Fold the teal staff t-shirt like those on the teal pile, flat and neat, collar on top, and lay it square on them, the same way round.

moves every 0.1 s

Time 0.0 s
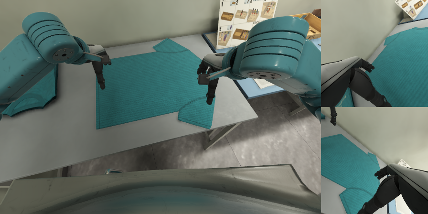C560 R535586315500600500494500600096t515488623i521606624m504606625e602570291 L450594335500600500506500400096t515512623i521394624m504394625e392573277 E497559

hold
E510497
E535489
E568477
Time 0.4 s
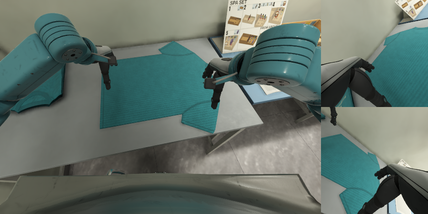C559 R539586313500600500499500600096t515488623i521606624m504606625e605571286 L455594337500600500501500400096t515512623i521394624m504394625e394573281 E500558

E599467
E617461
E619461
E603466
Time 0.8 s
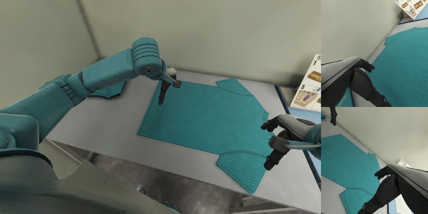C549 R575590282500600500548500587096t515488623i521606624m504606625e618574226 L514598344500600500451500413096t515512623i521394624m504394625e434576326 E529549

E571477
hold
hold
hold
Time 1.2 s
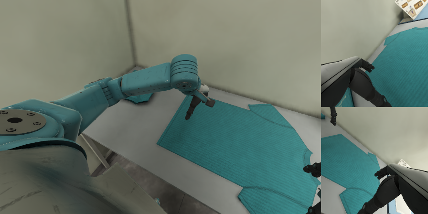C546 R583591268500600500563500577096t515488623i521606624m504606625e616575204 L534599340500600500437500423096t515512623i521394624m504394625e452578336 E540545

hold
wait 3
E490503
E465510
E432520
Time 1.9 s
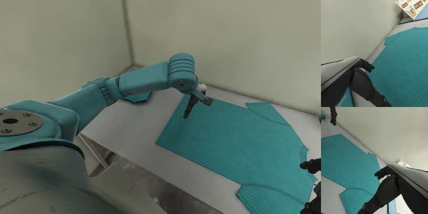C546 R582591271500600500560500580096t515488623i521606624m504606625e617575209 L530599341500600500440500420096t515512623i521394624m504394625e448577334 E537546

E403529
E389533
E394531
E419524
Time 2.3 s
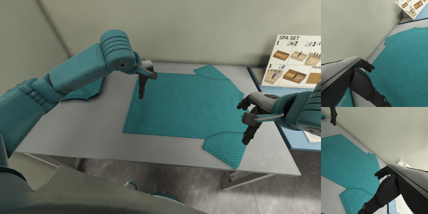C554 R556588302500600500521500598096t515488623i521606624m504606625e614572261 L480596344500600500479500402096t515512623i521394624m504394625e408575303 E512553

hold
hold
hold
hold
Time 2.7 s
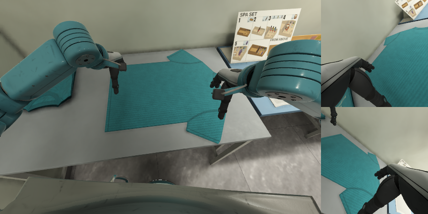C556 R544587310500600500505500600096t515488623i521606624m504606625e608572279 L462595339500600500495500400096t515512623i521394624m504394625e398574287 E503556

hold
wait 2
R503505502500498500500t500504501i500496501m500496500 L499504498500503500500t500496501i500504501m500504500
R507509504501495500500t500510501i500490501m500490500e516495487 L497507497500506500500t500490501i500510501m500510500
R509513505501494500500t500510501i500488501m500488500e522491482 L496509496501508501500t500489501i500512501m500512500
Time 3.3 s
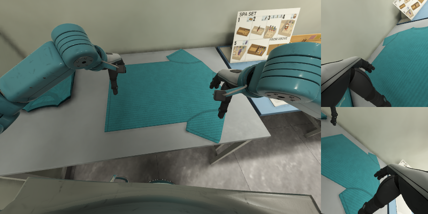C556 R545589311500600501502499600093t515493624i521600626m504602625e611571277 L461596339500600500491500400093t515507624i521400625m504398625e396574286 E503556

R509514506501493500500t500512500i500488500m500488500e521493480 L496511495501508501500t500487500i500512500m500512500
R510516506501492500500t500512500i500489500m500488500 L495512495501509501500t500488500i500511500m500512500
R511517506501492500500t500512500i500489500m500488500 L494514495500510501500t500488500i500511500m500512500
R511518506502492500500t500513500i500489500m500488500e515504476 L494514495501511501500t500487500i500511500m500512500
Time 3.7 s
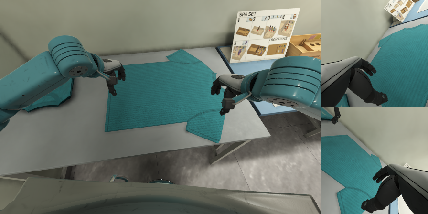C556 R549595314500600502492498600066t515506624i521587626m504588625e619569268 L459601337498600502480501402066t515494624i521413626m504412625e391575281 E503556

R511518506502491500500t500501500i500501500m500499500e514504476 L495515494501512501500t500499500i500500499m500501500
R510519505502490500500t500509499i500495499m500497499 L494515493501512501500t500491499i500505499m500502499
R509520504502490500500t500500499i500497500m500497500 L494516493501513500500t499500500i500503500m500503500
R507521502501489500500t500504500i500495500m500495500 L493517493501513501500t500496500i500505500m500505500
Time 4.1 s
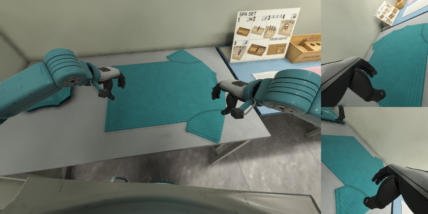C556 R553604316500600505477495597048t515516624i521579625m504580625e624570258 L457608334497600503460502408048t515484624i521422625m504420625e386574274 E503556

R506521501501488500500t500502500i500497500m500495500 L493517493501513501500t500498500i500503500m500504500
R505521500501487500500t501512499i500492499 L493517493501514501500t501491499i500506500
R505521500501486500500t500501500i500498500 L493518493501514501500t502478496i500514498m500506499
R504521500501486499500t500507499i500495499m500497499 L492519493501514501500t500498500i500501500m500501500
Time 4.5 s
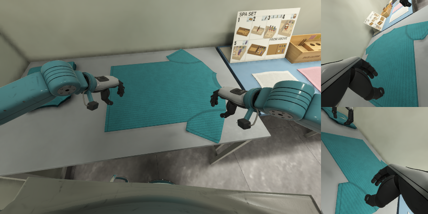C556 R555611317499600506461495592038t516521624i521573625m504576625e627569252 L454614331497600505445503417039t516479624i521427625m504423625e381573268 E503556

R504521499501486499500t499496501i500503501m500500501 L492519493501515501500t499507501i500495501
R504521499501486499500m500501501 L493518493501515501500
R505521498500486499500 L493518492501514501500
R504521498500486499500i500501500 L493518492501514501500
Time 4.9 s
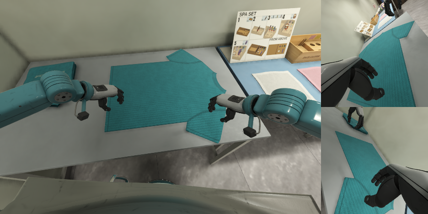C556 R557620316500600507443494582041t515519624i521575626m504575626e629568249 L451622328496600508428503430041t515480624i521425626m504424625e378571264 E503556

R504520497501486500500 L492518493501514501500
R503519496501487500500 L492518493500514501500
R503519496500487499500 L493517493501514501500
R503519496500487499500 L494517493501514501500
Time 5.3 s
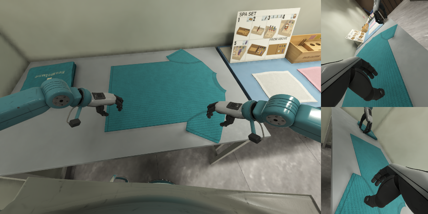C556 R559630315499600507426494567042t515518625i521575626m504576626e629568248 L447630325497599510414503449042t515481624i521425626m504424625e376570261 E503556

R503518495501487499500 L493517493501513502500
R502517494501488499500 L493516493501512502500
R502515494501488499500 L494515494501512501500
R502514494500489499500 L494514494500512501500
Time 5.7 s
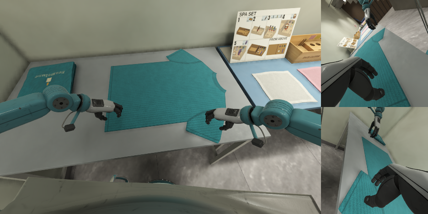C556 R560637313499600508415495553042t515518625i521575626m504576626e629569248 L445637322497599512406501465042t515481624i521425626m504424625e376570261 E503556

R502514494500490499500 L495514495500511501500
R501513494500490499500 L495512495501510501500
R501512494501491500500 L496511495501509500500
R501510494501492500500 L496510496501508500500
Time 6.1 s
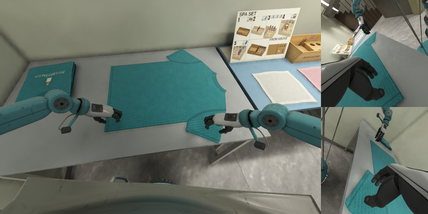C556 R560642310499600508409496541042t515518625i521575626m504576626e628570249 L443642320498599513402501478042t515481624i521425626m504424625e376571260 E503556

R501509494500493499500 L497509496500507501500
L498505498500504501500
R500502499 L499502499
hold
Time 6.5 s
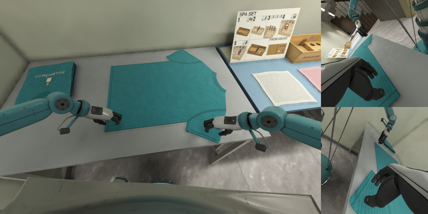C556 R561645308499600509406496534042t515518625i521575626m504576626e628570249 L442645319498599514401500486042t515481624i521425626m504424625e376572260 E503556

hold
hold
R500501500 L500502500
R500504500 L500504500
R500506499499500500500 L500506500499500500500
